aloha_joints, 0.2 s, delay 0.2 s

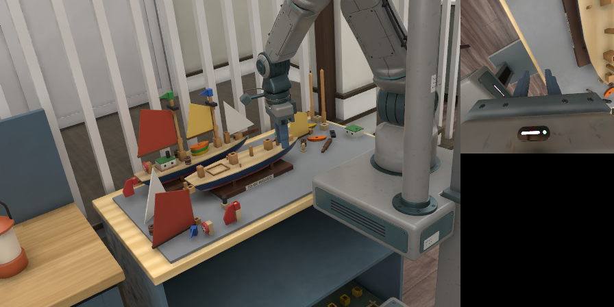R joints -101 29 -78 137 39 45 -76, 329 171 197, 0 -4 -100, 93 -36 1, 29. Torso joints 569. Base. Camera -566 868 703, 78 -46 -42, -55 -82 -13
[-1.756, 0.508, -1.366, 2.393, 0.685, 0.780, -1.319, 0.27, 0.569, 0.000, 0.000, 0.000]

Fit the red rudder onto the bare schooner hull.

[-1.655, 0.649, -1.071, 2.216, 0.799, 0.780, -1.381, 0.27, 0.568, 0.000, 0.000, 0.000]
